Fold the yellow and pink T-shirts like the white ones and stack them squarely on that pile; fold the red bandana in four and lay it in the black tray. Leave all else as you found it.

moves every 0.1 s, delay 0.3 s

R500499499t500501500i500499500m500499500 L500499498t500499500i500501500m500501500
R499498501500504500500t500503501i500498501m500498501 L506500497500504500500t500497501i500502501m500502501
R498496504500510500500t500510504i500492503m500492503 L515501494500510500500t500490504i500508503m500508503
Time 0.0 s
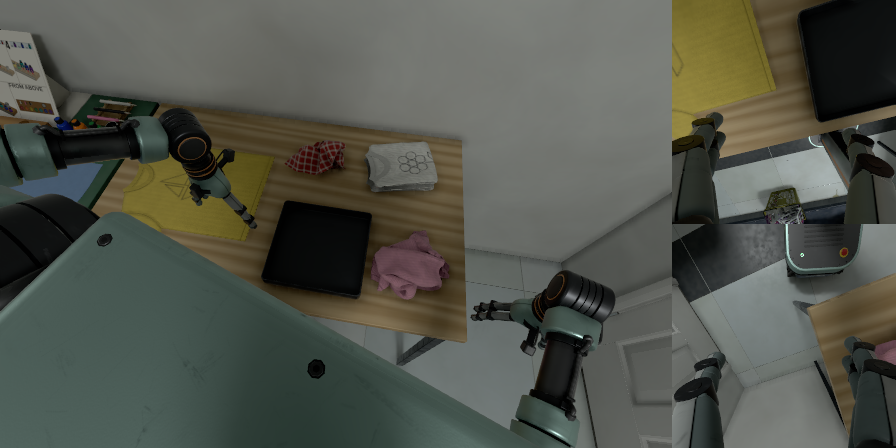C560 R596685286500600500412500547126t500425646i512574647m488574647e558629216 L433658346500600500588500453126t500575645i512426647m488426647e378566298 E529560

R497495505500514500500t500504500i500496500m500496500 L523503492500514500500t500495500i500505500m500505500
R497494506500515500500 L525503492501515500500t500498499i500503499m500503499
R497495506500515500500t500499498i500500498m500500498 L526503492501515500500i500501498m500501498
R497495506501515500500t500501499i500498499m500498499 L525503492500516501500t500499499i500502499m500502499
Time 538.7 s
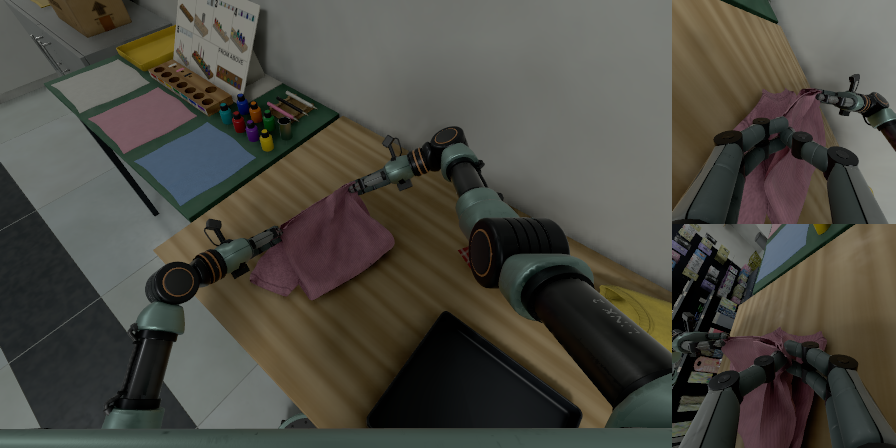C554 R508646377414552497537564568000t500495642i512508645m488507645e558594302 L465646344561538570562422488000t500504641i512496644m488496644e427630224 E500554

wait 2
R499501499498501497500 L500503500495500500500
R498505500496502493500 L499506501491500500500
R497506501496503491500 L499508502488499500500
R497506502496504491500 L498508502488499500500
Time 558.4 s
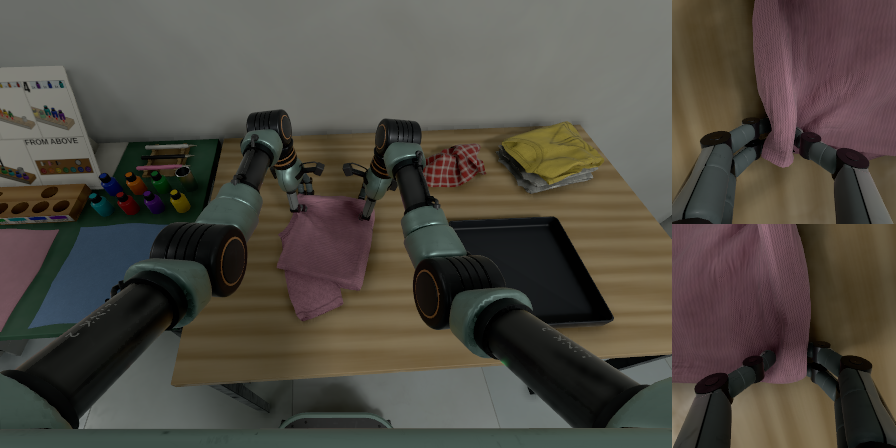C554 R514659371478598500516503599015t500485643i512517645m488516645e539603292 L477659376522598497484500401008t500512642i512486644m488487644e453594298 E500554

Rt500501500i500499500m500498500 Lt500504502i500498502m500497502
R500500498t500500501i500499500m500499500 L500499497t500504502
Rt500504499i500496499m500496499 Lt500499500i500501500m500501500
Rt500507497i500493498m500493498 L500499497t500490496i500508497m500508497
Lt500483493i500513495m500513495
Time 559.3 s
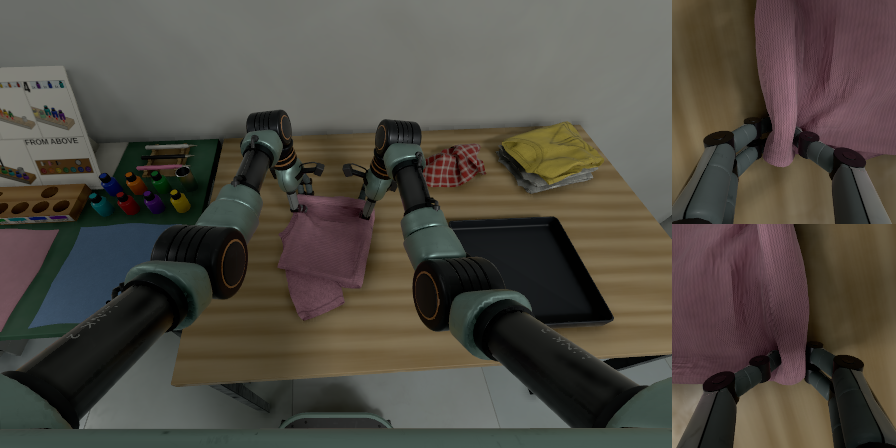C554 R514659370478598500516503599004t500490643i512512645m488510645e539604291 L477659375522598497484500401006t500511643i512487645m488488645e453595298 E500554

Rt500519490i500485493m500484493 Lt500479489i500517493m500517493
Rt500519489i500484493m500484493 Lt500478488i500518492m500518492
Rt500520489i500483493m500483492
hold
hold
Ri500483492
R500500498t500520489
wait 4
R500495498502500502500 L500494498503501499500
R500490497503499504500 L499489497505501498500
R501486496504499505500 L499485496506501498500
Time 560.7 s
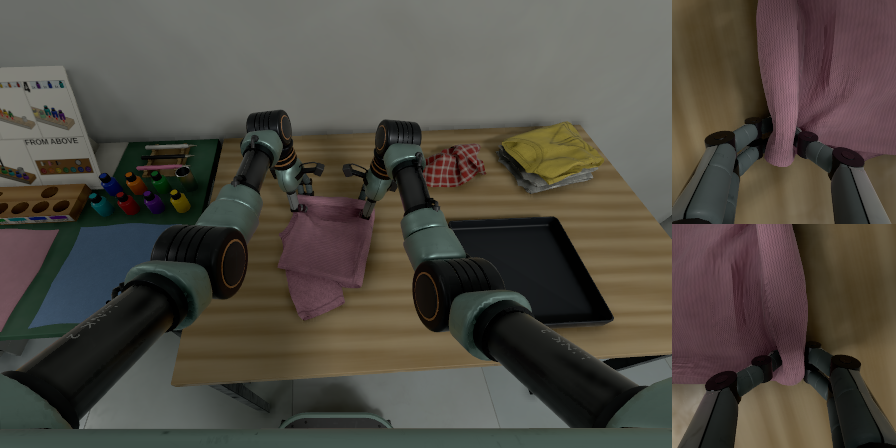C554 R514659370478598500516503599001t500492643i512510645m488509645e539604291 L477659375522598497484500401005t500510643i512488645m488489645e453595298 E500554

R500484496504499505500 L499483496506500498500
R500484495504499505500 L500483495506500498500
R500482495504499505500 L500483495506501497500
R500482495504499504500 L499482496506501497500
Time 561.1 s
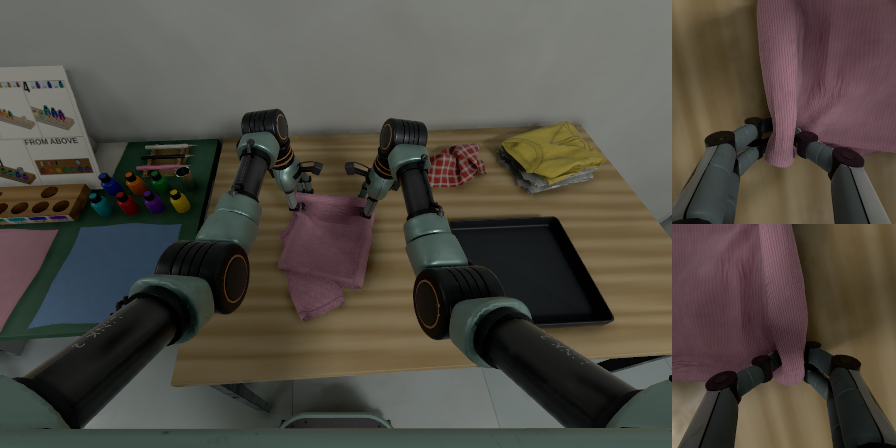C554 R514656370474596504516500599001t500492643i512510645m488509645e540607288 L477656375524597502483506402005t500510643i512488645m488489645e453601294 E500554

R500481495504498504500m500482492 L498481495506500498500
R499480494504498504500 L499480494506500498500
R500478493504498505500 L499479493506500498500
R500478492504498505500 L499478493506500498500
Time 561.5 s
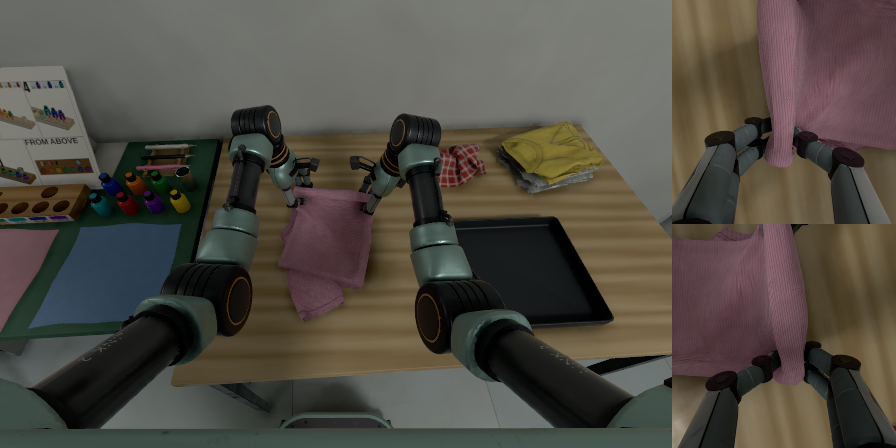C554 R514649368468594509514495599001t500492643i512510645m488509645e540610285 L477649374528596511483516403005t500510643i512488645m488489645e453606289 E500554

R500477492505498504500t500521489 L499477493506500498500
R499476492505498503500 L498476492506500499500
R499475492504497504500t500521488 L498475492506500499500
R499474491504497504500i500482492 L498474491506500498500
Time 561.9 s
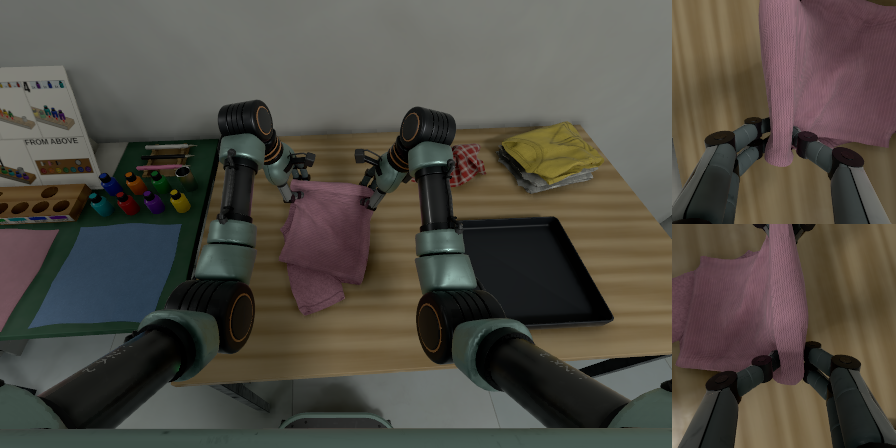C554 R514641366461591514512490599001t500492643i512510645m488509645e541613282 L476640372530593519484525405005t500510643i512488645m488488646e454610284 E500554

R500475491504497503500 L499475491506500498500
R499483493503498502500 L499483494
L499493497m500519491
R500499499i500482491m500481491
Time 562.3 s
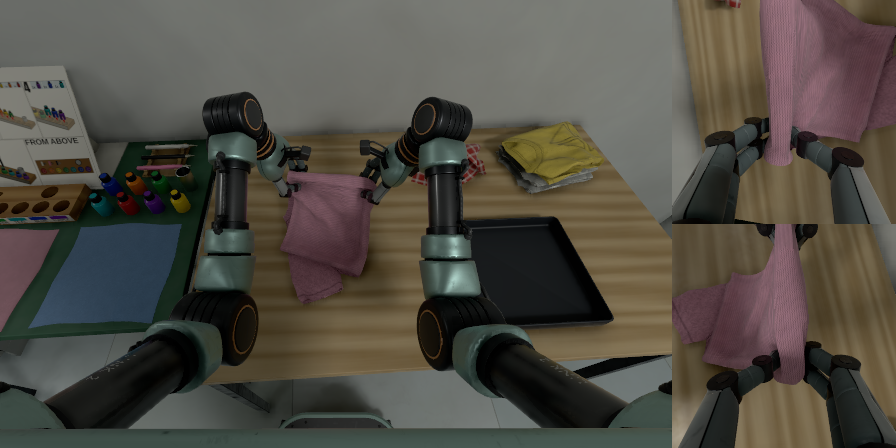C554 R513631363456588518509484598000t500492643i512510645m488509646e541614281 L475630369532591528484534407004t500510643i512488646m488488646e456613281 E500554

hold
hold
hold
hold
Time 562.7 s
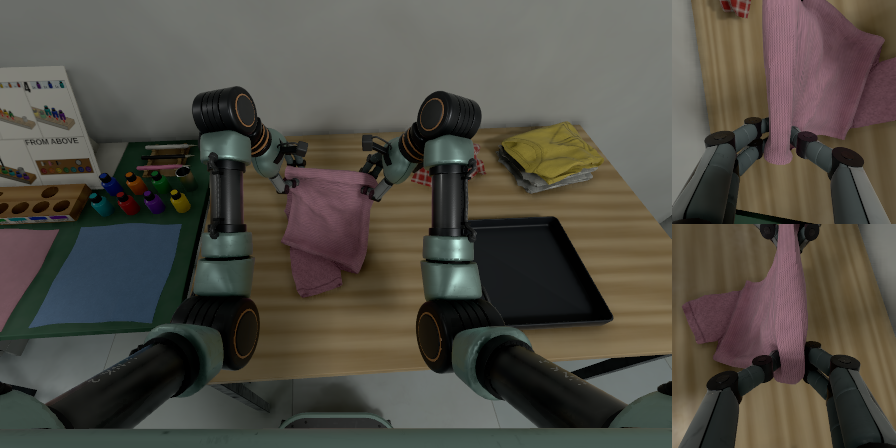C554 R513626362454587520508482598000t500492643i512510646m488509645e541614280 L475626368533589530485537408004t500509643i512487646m488488646e456613280 E500554

hold
hold
hold
hold
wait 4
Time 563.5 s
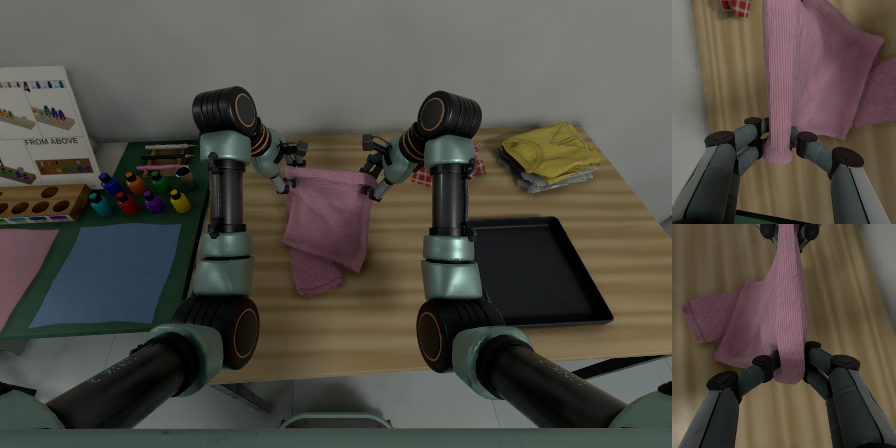C554 R513626362454587520508482598000t500492643i512510646m488509645e541614280 L475626368533589530485537408004t500509643i512487646m488488646e456613280 E500554

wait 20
R502488499503500500500 L502489499502500499500
R504478500506499499500 L503478499504499499500
R504473500508499499500 L504472499505499498500
R504473501508499499500 L504473498504499497500
R504474502508498499500 L503475498504499497500
R504475503508498498500 L503475499504499497500
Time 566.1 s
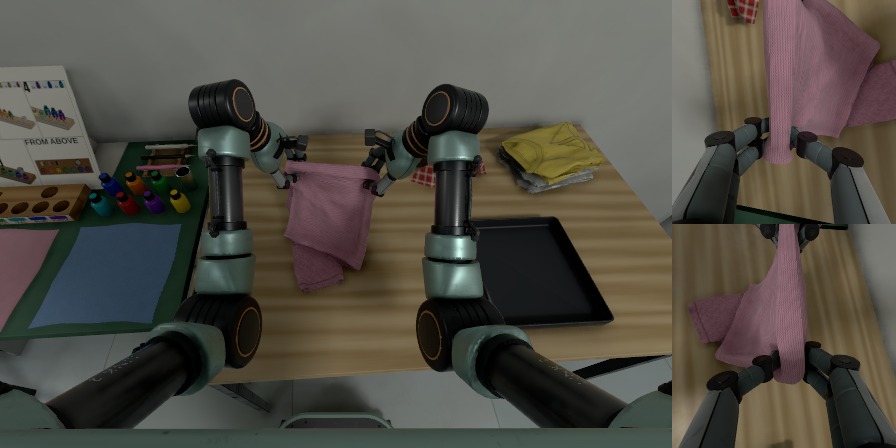C554 R514621362455586524507476597000t500492643i512510646m488509646e541614281 L476621368534588534486540409004t500509643i512487646m488488646e457613281 E500554

R504476503508499498500 L504475500504500497500i500519491
R503475503508499499500 L504475499504500497500
R503475504508499499500 L503476498503499497500
R504476504507499498500 L503476499504499497500
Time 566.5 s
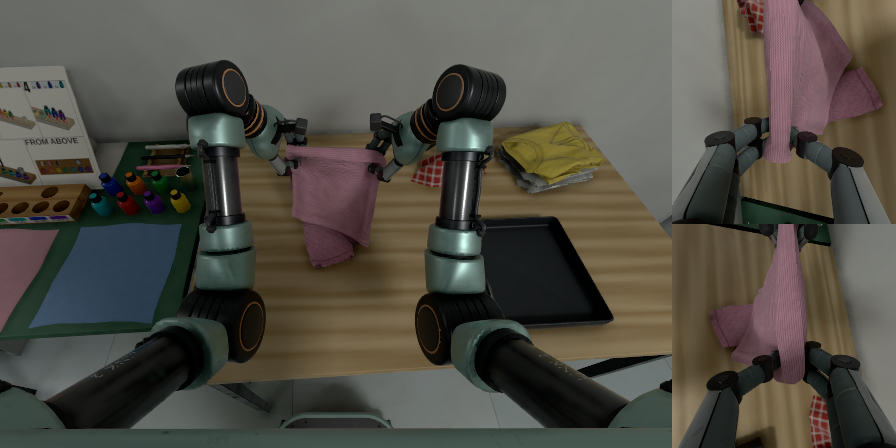C554 R516611364456583533504465594000t500492643i512510646m488509646e540613282 L478610368537584539489546412004t500509643i512487646m488488646e458611282 E500554

R504477505507499498500 L504477499504500497500
R504477505508499498500 L504477499504500497500
R504477505508499498500 L503476500504500497500
R503476506508499499500 L503477501504499497500
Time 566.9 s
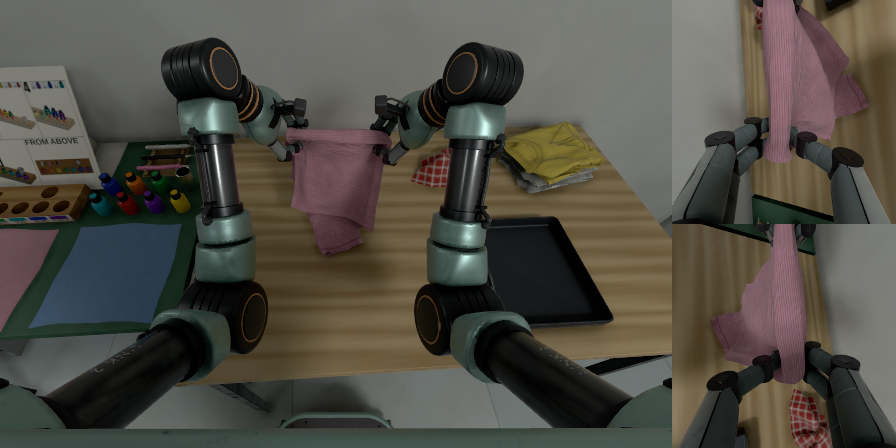C554 R517601366457580541502455589000t500493643i512510646m488509646e540610285 L479601368540580544492551414004t500509643i512487646m488488646e459609285 E500554

R503477507508499498500 L503478502504499498500
R504478508508499498500 L504478504504499498500
R504478510508499498500 L504477506505499498500
R503479511508499498500 L504478507505498498500
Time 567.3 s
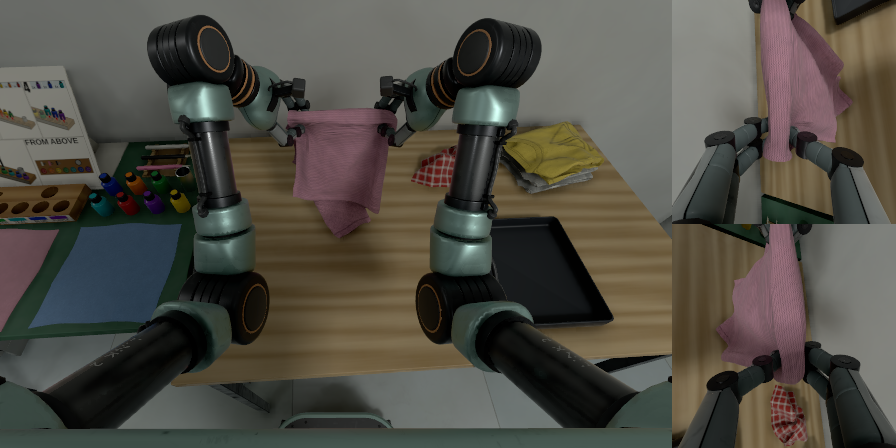C554 R518592369458576549500446584000t500493643i512510646m488509646e540608288 L480592368542577548494555417004t500509643i512487646m488488646e460606287 E500554

R503478512508499498500 L503478507505498499500
R503478512508499498500 L503479508505498499500
R503479513508500498500 L503479509506498498500
R503480513508500498500 L503480510506498498500
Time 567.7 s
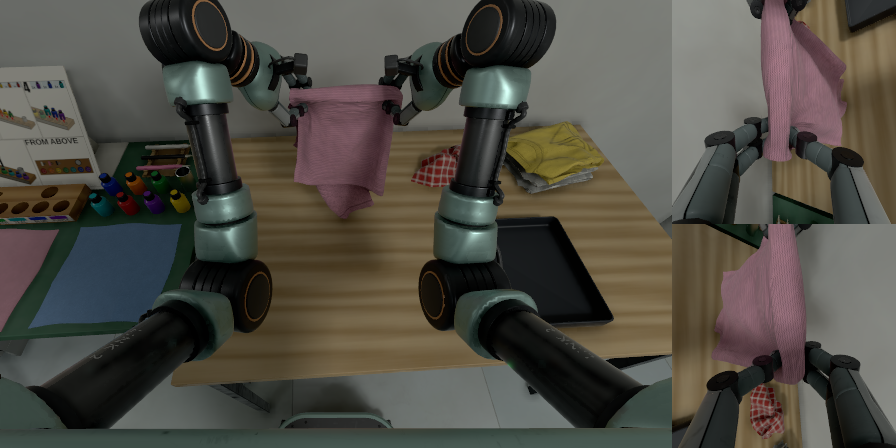C554 R520582374459571558497436577000t500493643i512510646m488509646e541604291 L482582372543572554498561421004t500509642i512487646m488488646e461603290 E500554

R502479514508500498500 L503479511505497499500
R502480515508499498500 L503480512505497499500
R503481516508499498500 L503480512506498498500
R503481515507500498500 L503481512505499498500
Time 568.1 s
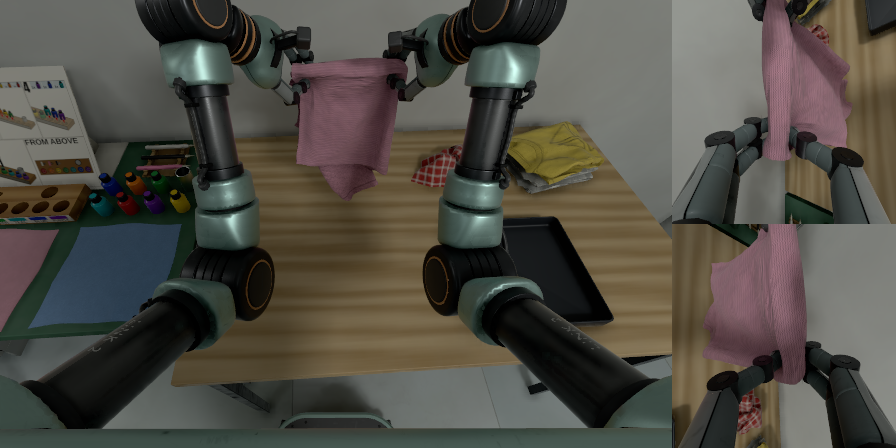C554 R521574380461565565495428569000t500493643i512510646m488509646e542600295 L484574377543567561501567426004t500508642i512487646m488488646e462599293 E500554

R502487509505500498500 L501487507
R500494503
hold
hold
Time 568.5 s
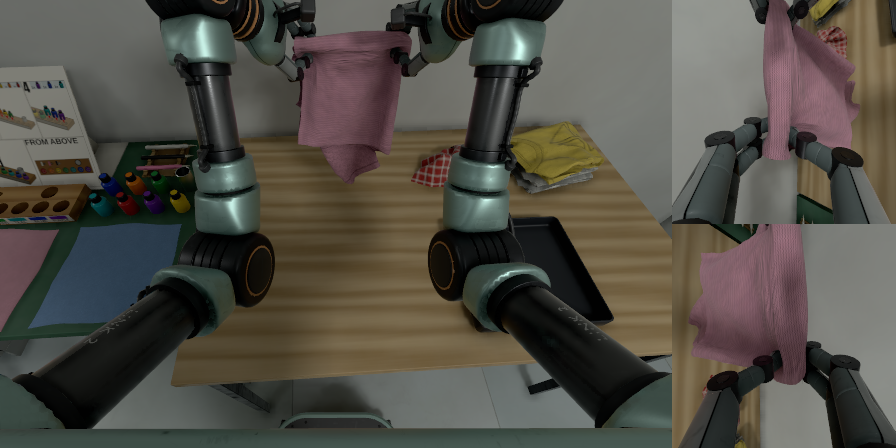C554 R522566387462560571492422562000t500493642i512510646m488509646e544596298 L485566382542562566504571430004t500508642i512487646m488487646e462594296 E500554

hold
hold
hold
hold
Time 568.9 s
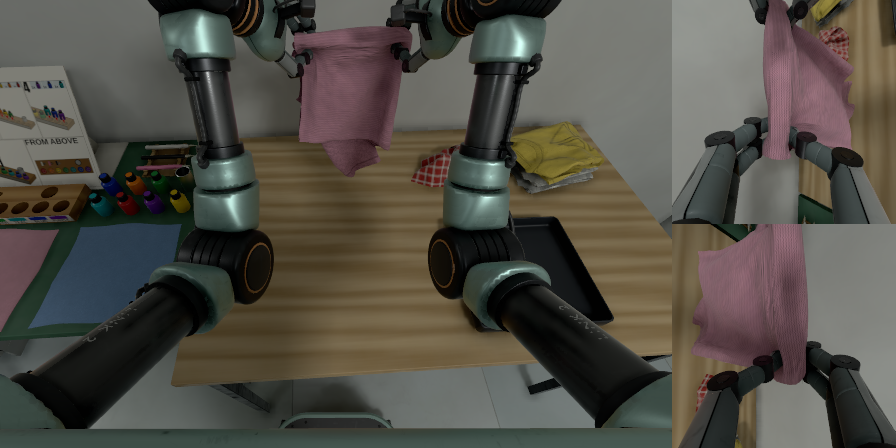C554 R522566388463559572491421561000t500493642i512510646m488509646e544596299 L485566382542562566504572430004t500508642i512487646m488487646e462594296 E500554

hold
hold
hold
hold
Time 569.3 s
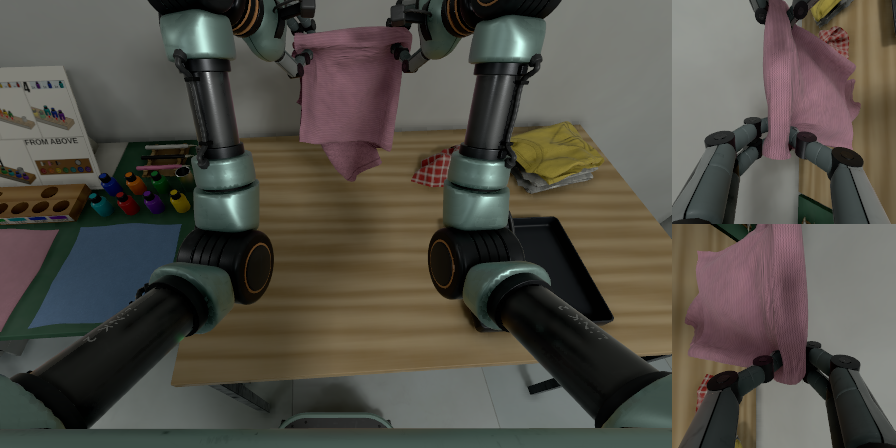C554 R522566388463559572491421561000t500493642i512510646m488509646e544596299 L485566382542562566504572430004t500508642i512487646m488487646e462594296 E500554

hold
hold
hold
hold
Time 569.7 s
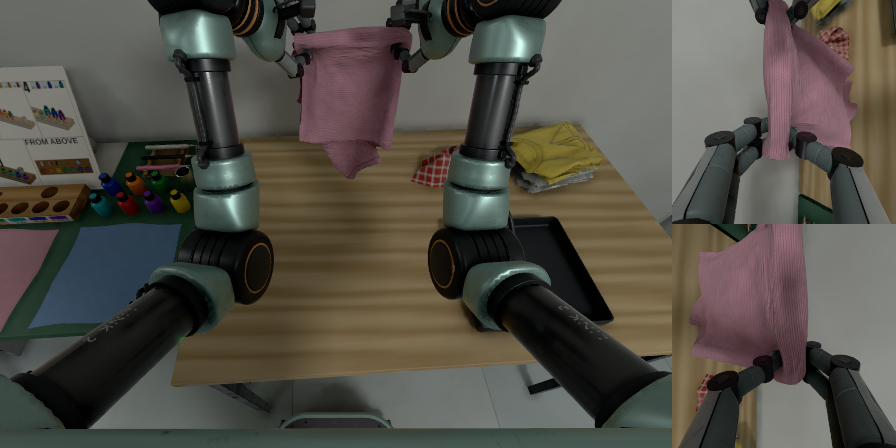C554 R522566388463559572491421561000t500493642i512510646m488509646e544596299 L485566382542562566504572430004t500508642i512487646m488487646e462594296 E500554

hold
hold
hold
hold
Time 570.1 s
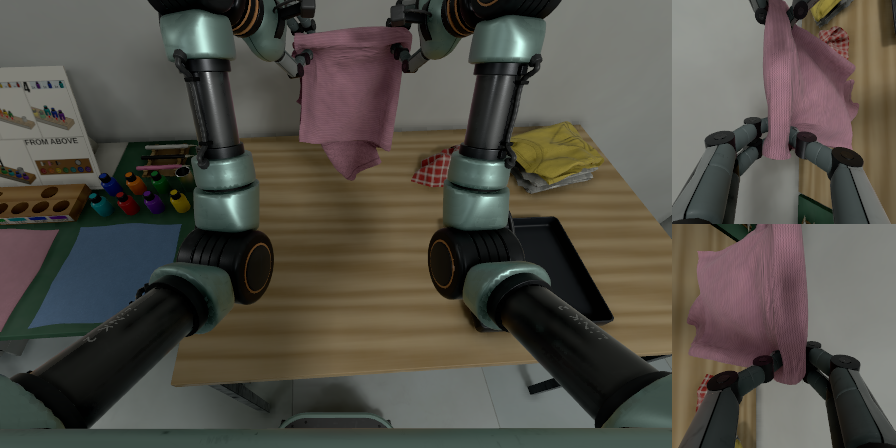C554 R522566388463559572491421561000t500493642i512510646m488509646e544596299 L485566382542562566504572430004t500508642i512487646m488487646e462594296 E500554

B500498500
B500494501
B499488502
B499482503
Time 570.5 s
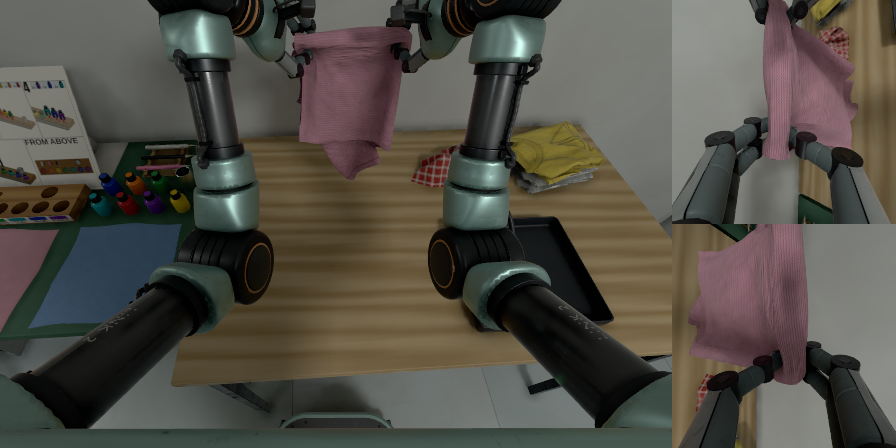C554 R522566388463559572491421561000t500493642i512510646m488509646e544596299 L485566382542562566504572430004t500508642i512487646m488487646e462594296 E500554

B499475503
B499468504
B499462506
B498457507
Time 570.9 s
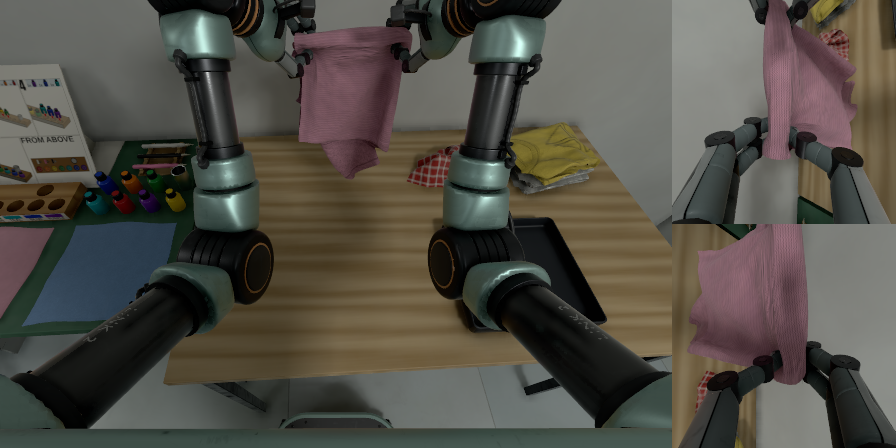C554 R523566388463559572491421561000t500493642i512510646m488509646e543596299 L485566382543562566505572430004t500508642i512487646m488487646e462594296 E500554

B498452507
B498447508
B498442509
B498439509
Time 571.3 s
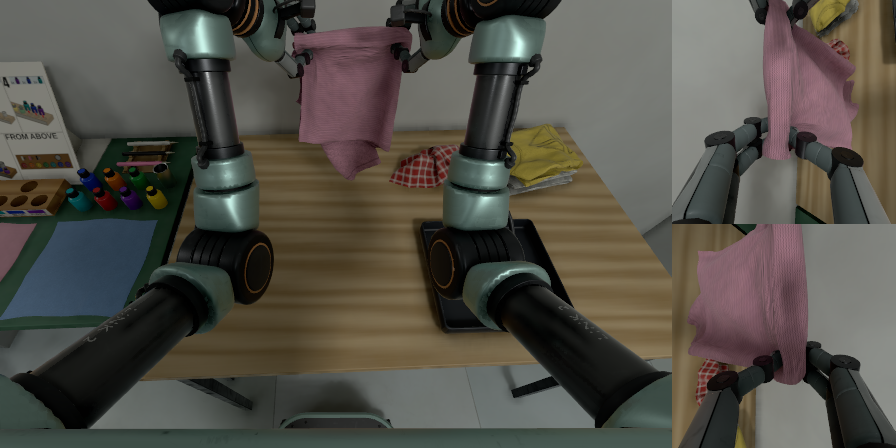C555 R522566387463559571491421561000t500493642i512510646m488509646e542596299 L485566382542562566505572430004t500508642i512487646m488487646e460594296 E500554

B498436509
B498431510
B497429511
B497427511
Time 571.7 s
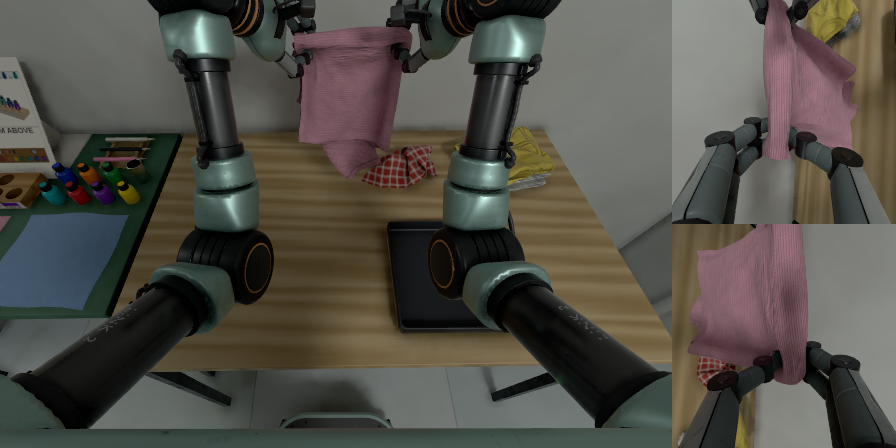C554 R522566388463559572491421561000t500493642i512510646m488509646e541596299 L485566382542562566504572430004t500508642i512487646m488487646e459594297 E500554

B497424511
B497423511
B497423511
B498423511
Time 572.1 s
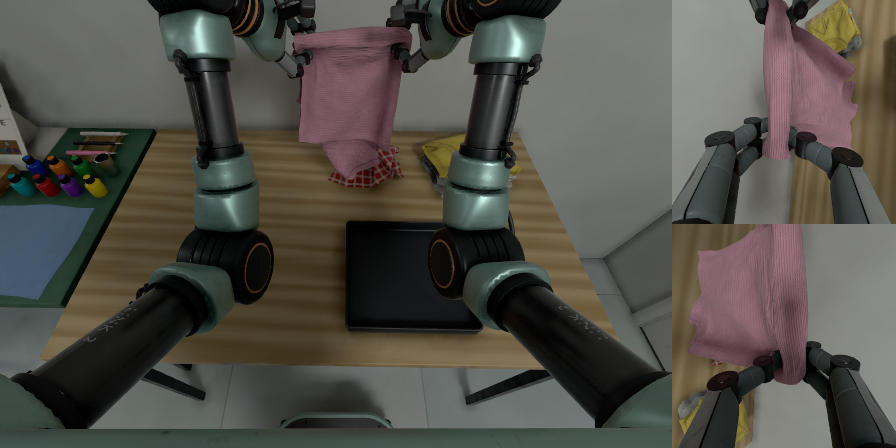C554 R522566388463559572491421561000t500493642i512510646m488509646e540596299 L485566382542562566504572430004t500508642i512487646m488487646e459594297 E500554

B498425511
B498426511
B498428511
B498430511
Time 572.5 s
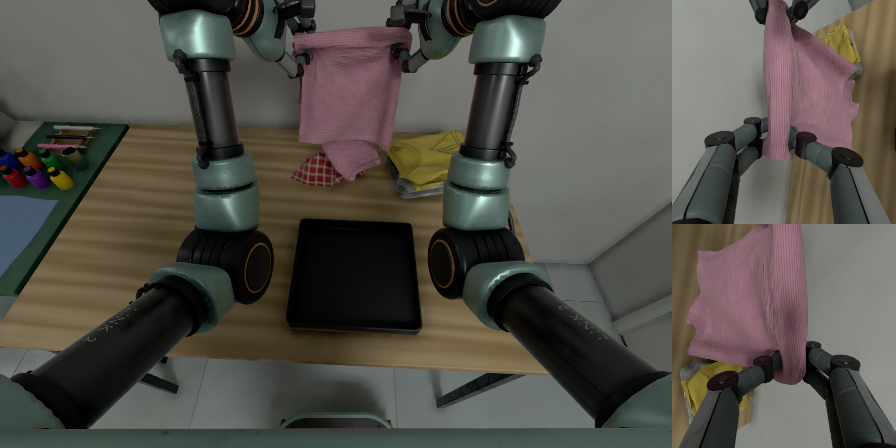C554 R522566388463559572492421561000t500493642i512510646m488509646e543596299 L485566382542562566504572430004t500508642i512487646m488487646e461594296 E500554

B497434510
B497438509
B498440509
B498444509
